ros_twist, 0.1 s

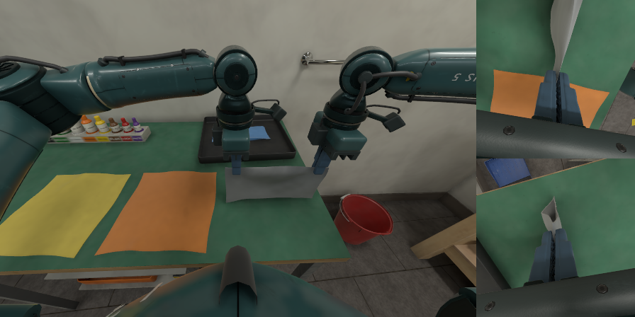R 385 -193 129, -1 1 -100, -100 -1 1, 2. L 383 4 130, -1 0 -100, -100 -1 1, 2. Base. Head 0 41. Camera 113 0 399, 75 0 -66, 0 -100 0

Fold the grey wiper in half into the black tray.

right_twist: {linear: {x: 0.054, y: 0.018, z: 0.105}, angular: {x: 0.00, y: -0.01, z: -0.04}}
right_gripper: {position: 0.000}
left_twist: {linear: {x: 0.050, y: 0.017, z: 0.105}, angular: {x: -0.01, y: 0.00, z: -0.04}}
left_gripper: {position: 0.000}
cmd_vel: {linear: {x: 0.000, y: 0.000}, angular: {z: 0.00}}
head: {pan: 0.00, tilt: 0.00}
